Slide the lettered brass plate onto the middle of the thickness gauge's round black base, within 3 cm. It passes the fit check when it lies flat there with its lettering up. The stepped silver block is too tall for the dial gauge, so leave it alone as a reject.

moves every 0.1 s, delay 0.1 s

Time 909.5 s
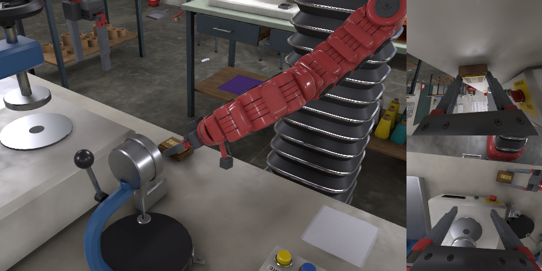C533 R441581451500600500581500442080e471509491 L486638450444566551433500425055e566583442

L501498500500500500490
L501493500500500500490
L501486499
L501476497
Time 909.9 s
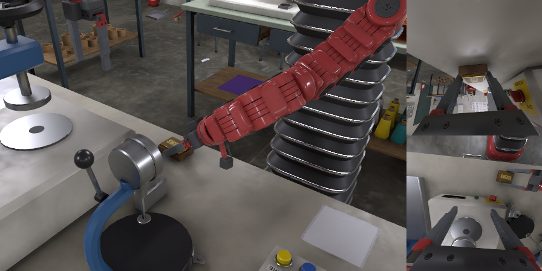C533 R441581451500600500581500442080e471509491 L486638450444566551433501425055e566582442

L501470494
L501469491
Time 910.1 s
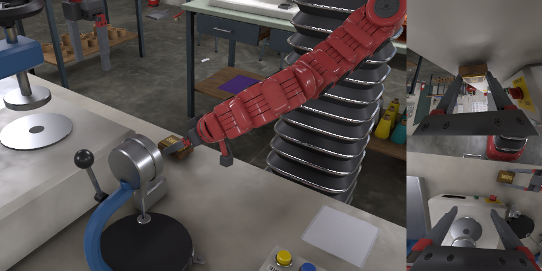C533 R441581451500600500581500442080e471509491 L486635449444566550433501425055e566582443

L501472490
L501481492
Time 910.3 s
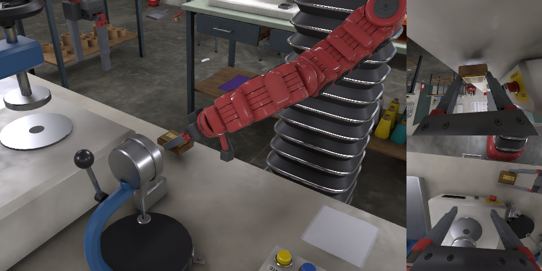C533 R441581451500600500581500442080e471509491 L486631448444566550434500425055e565580443

hold
hold
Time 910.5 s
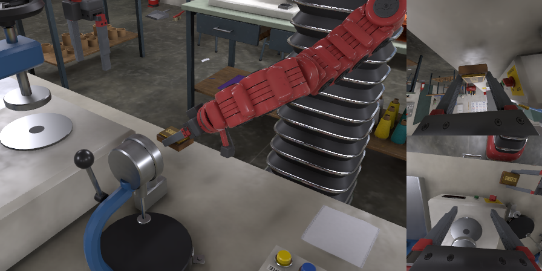C533 R441581451500600500581500442080e471509491 L486627447444566550434500425055e565579442

hold
hold
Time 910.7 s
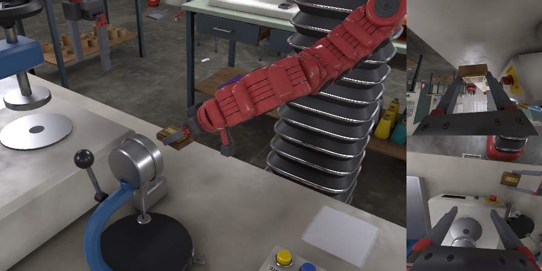C533 R441581451500600500581500442080e471509491 L486626446444566551433501425055e565579441

hold
L507498494500498501500
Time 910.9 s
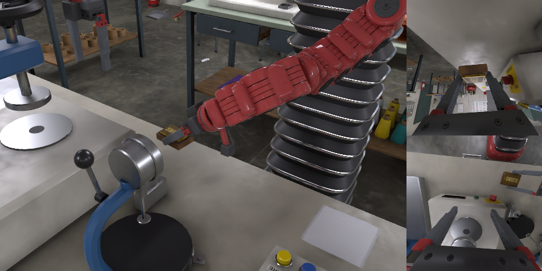C533 R441581451500600500581500442080e471509491 L486626446444566551433501425055e565578441

L512498488500495501500
L522498479500491501500
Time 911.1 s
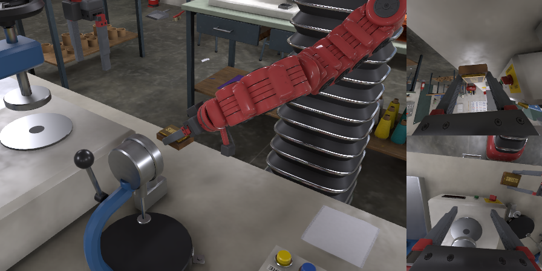C533 R441581451500600500581500442080e471509491 L487626446444566550434500425055e565579441

L528499471500487500500
L534500463500482500500
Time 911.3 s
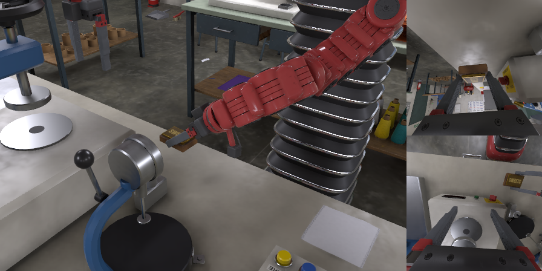C533 R441581451500600500581500442080e471509491 L490626443441565547437500422055e567580442

L536499456500478500500
L537500454500476500500
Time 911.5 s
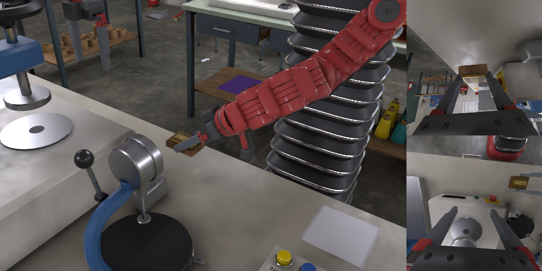C533 R441581451500600500581500442080e471509491 L494626437437566542445500417055e571582443

L534499452500474500500
L530499452500474500500e520507511
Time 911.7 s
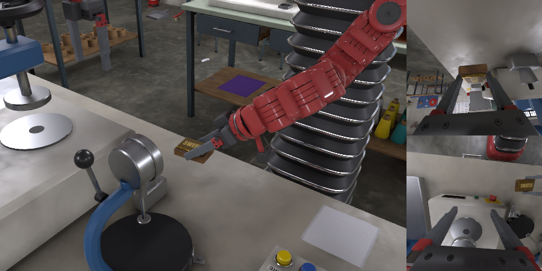C533 R441581451500600500581500442080e471509491 L499626432433565536453500412055e576584445

L526499452500473500500
L521499451500473500500
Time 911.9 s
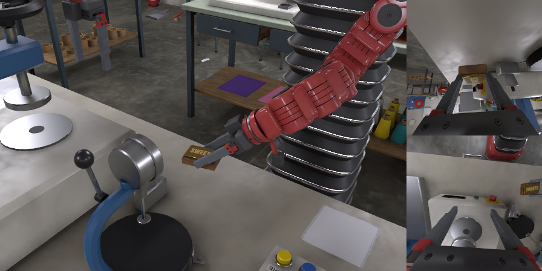C533 R441581451500600500581500442080e471509491 L504626423428566524468500405055e580586447

L518499451500473500500
L512499450500473500500
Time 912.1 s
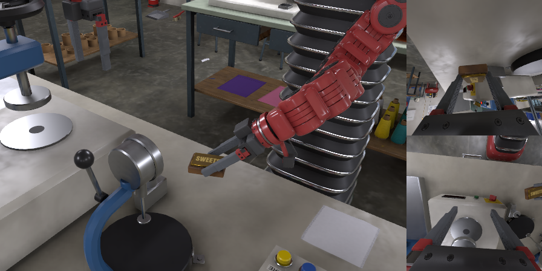C533 R441581451500600500581500442080e471509491 L507626416426566514481500402055e582586449

L508499449500473500500
L501498449500473500500
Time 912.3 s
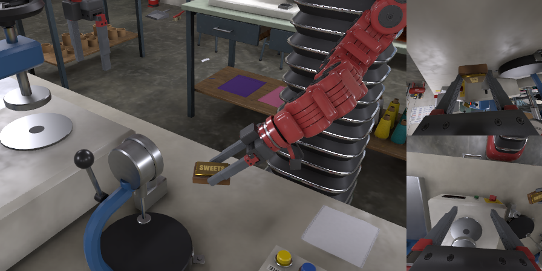C533 R441581451500600500581500442080e471509491 L509626408425566504495500400055e583587449

L495498449500473500500
L487498450500473500500
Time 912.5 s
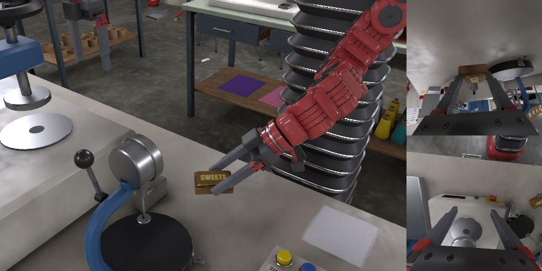C533 R441581451500600500581500442080e471509491 L509626400425566494509501400055e583586449

L479498451499473500500
L472498452499474500500
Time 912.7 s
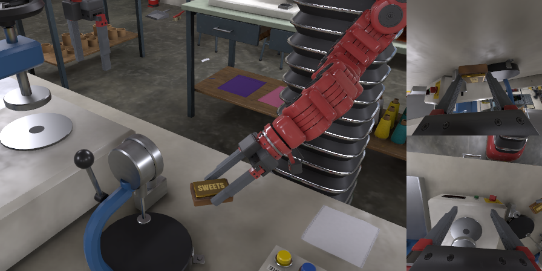C533 R441581451500600500581500442080e471509491 L507627393427566484522501402055e581586448

L466499456499475500500
L463501460499477501500
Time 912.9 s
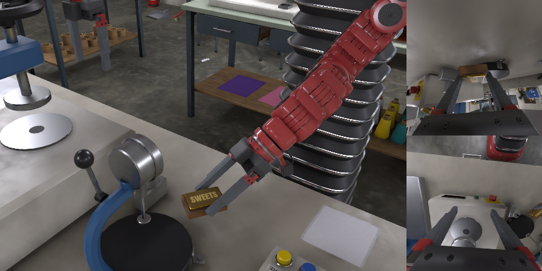C533 R441581451500600500581500442080e471509491 L503627386430566475535501406055e577584447

L462505466499480501500
L464506471499485501500
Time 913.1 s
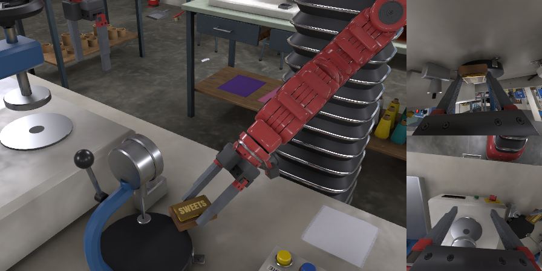C533 R441581451500600500581500442080e471509491 L497628379433566466546501411055e573582445

L467507477499489501500
L472505481
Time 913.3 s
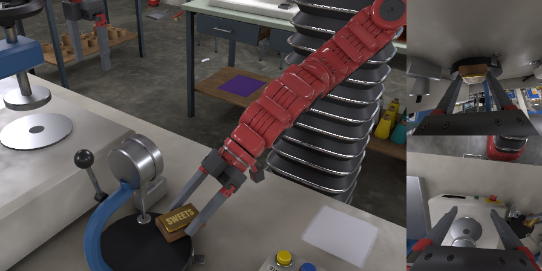C533 R441581451500600500581500442080e471509491 L492629375436566460553500415055e569581441

L475504484
L477500484
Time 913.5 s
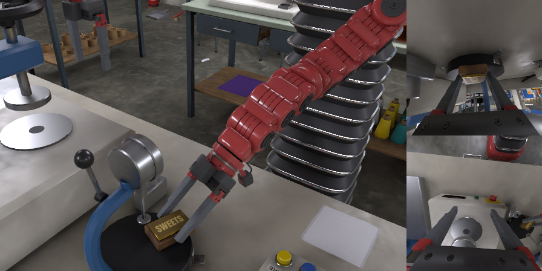C533 R441581451500600500581500442080e471509491 L487630372437566458556500417055e566579437

L479501486
L481499486
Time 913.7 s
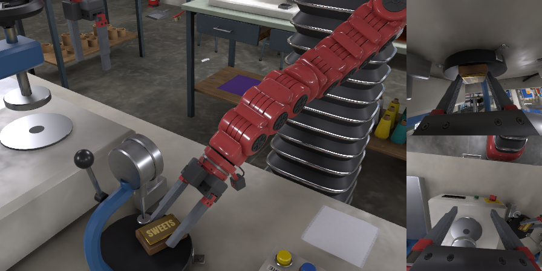C533 R441581451500600500581500442080e471509491 L484630369437565457557500418056e564576433

L484499489
L490499492
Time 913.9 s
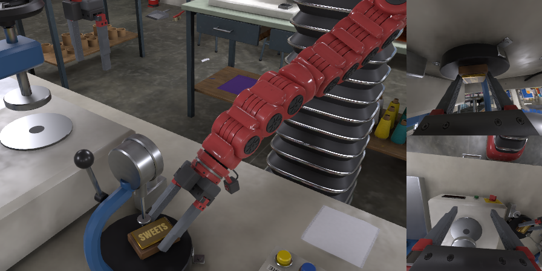C533 R441581451500600500581500442080e471509491 L481630368437565457557500418056e562573428

hold
hold
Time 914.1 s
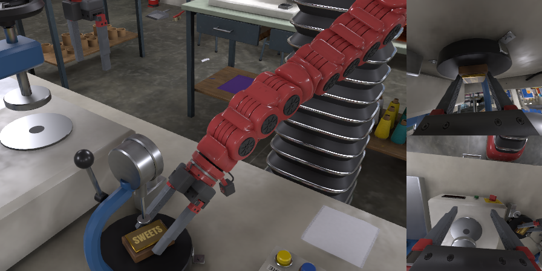C533 R441581451500600500581500442080e471509491 L479630366437565457556500417055e560571424

hold
hold
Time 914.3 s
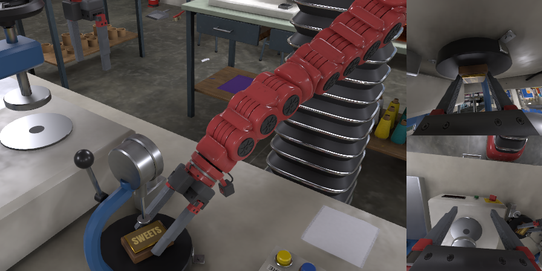C533 R441581451500600500581500442080e471509491 L478630366437565457557500418055e560570424

L501499500500500499525
hold
hold
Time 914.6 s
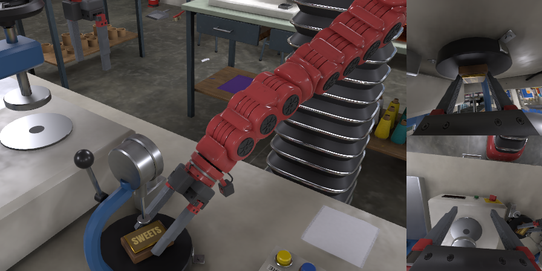C533 R441581451500600500581500442080e471509491 L478630366438565457557500418055e560570424

hold
hold
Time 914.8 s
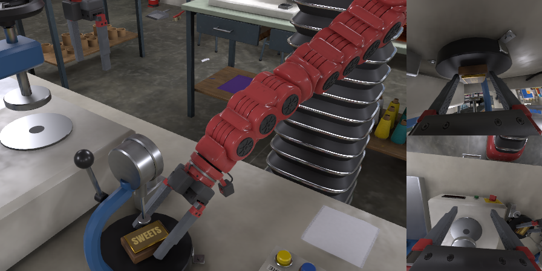C533 R441581451500600500581500442080e471509491 L478631366438566457557500418072e560570424

L501498501
hold
L506494504
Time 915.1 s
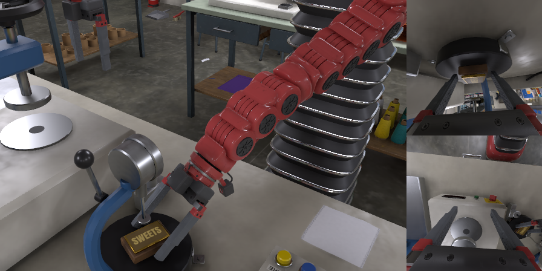C533 R441581451500600500581500442080e471509491 L478631366438566457557500418080e559570424

L511490509
L520481515e513513529
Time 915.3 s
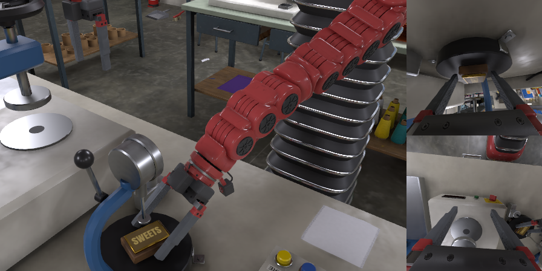C533 R441581451500600500581500442080e471509491 L479630366438566457556500417080e559570424

L528474520e514512541
L535464522e511508549
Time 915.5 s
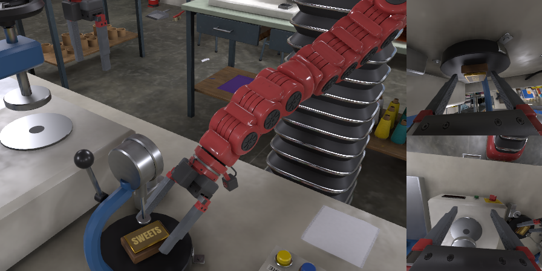C533 R441581451500600500581500442080e471509491 L481628368438566457556500417080e561572428

L539458523e507502552
L541457524
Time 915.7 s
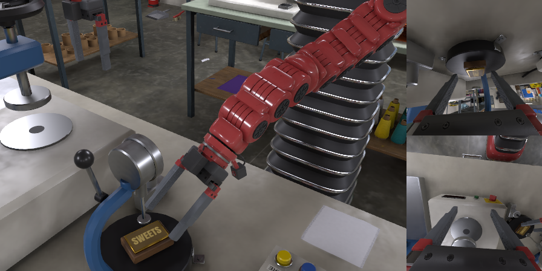C533 R441581451500600500581500442080e471509491 L486622372438566457556500417080e563574435

L540457524
L537460521
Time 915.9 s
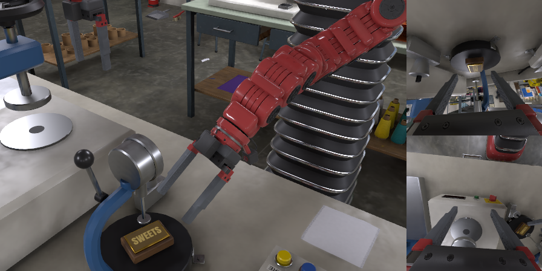C533 R441581451500600500581500442080e471509491 L492616376437565457556500417080e564574443

L531467518
L522476513
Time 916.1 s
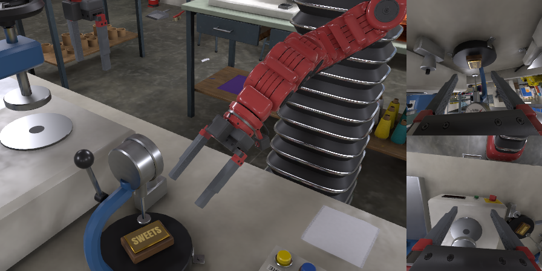C533 R441581451500600500581500442080e471509491 L497610379438566457556500417080e564573450

L513485508
hold
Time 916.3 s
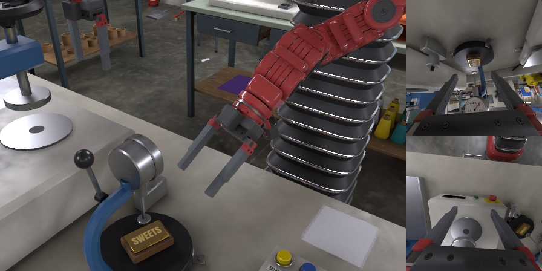C533 R441581451500600500581500442080e471509491 L500607381438566457556500417080e565571454

hold
hold
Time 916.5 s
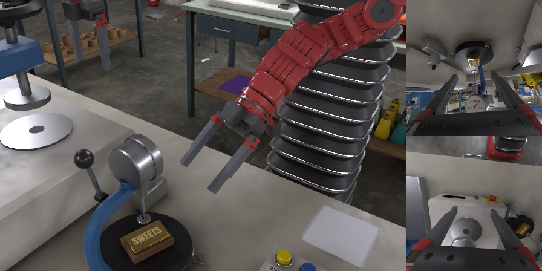C533 R441581451500600500581500442080e471509491 L501606381438566457557500418080e565571455

hold
hold
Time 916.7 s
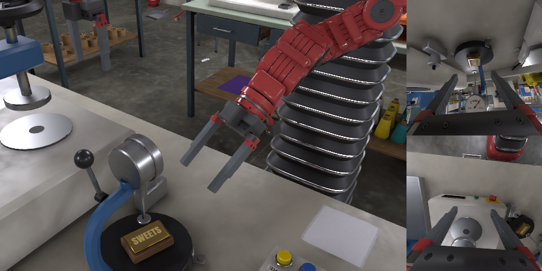C533 R441581451500600500581500442080e471509491 L501606381438566457557500418080e565571455

hold
hold
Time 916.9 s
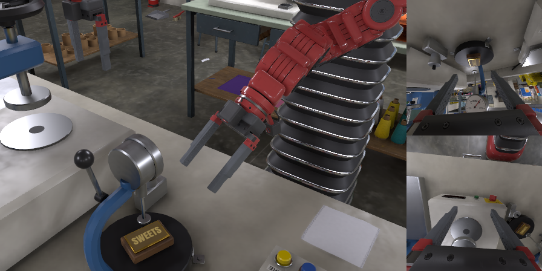C533 R441581451500600500581500442080e471509491 L501606381438566457557500418080e565571455

hold
hold
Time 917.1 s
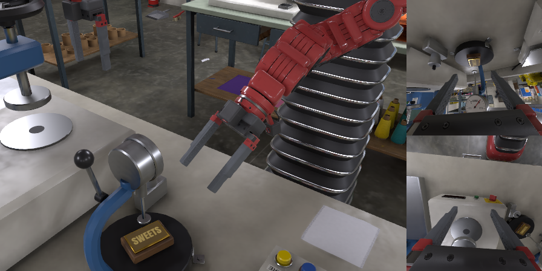C533 R441581451500600500581500442080e471509491 L501606381438566457557500418080e565571455

hold
hold
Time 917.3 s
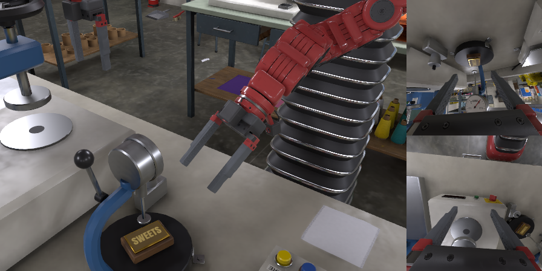C533 R441581451500600500581500442080e471509491 L501606381438566457557500418080e565571455

done
